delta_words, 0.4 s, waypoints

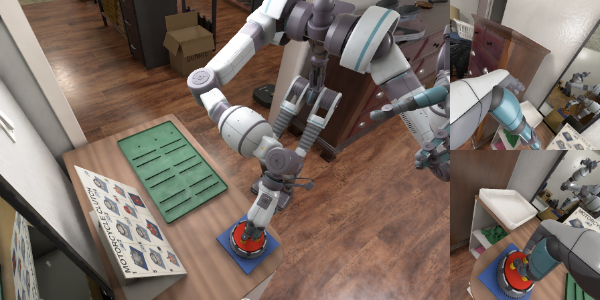R 147 778 371, -2 100 -3, -57 -3 -82, 13, tips 21 34 153, 23 82 155, 9 54 93. L 381 342 382, -82 54 -19, -17 9 98, 119, tips 21 14 152, 30 -130 154, 6 -130 154. Base. Camera 899, 4 73 68, 100 -5 0

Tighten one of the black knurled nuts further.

R left 17 up 1 near 4 ccw 25 close 1t500500500i500500500m500500499 L right 0 tipaway 0 B500500500
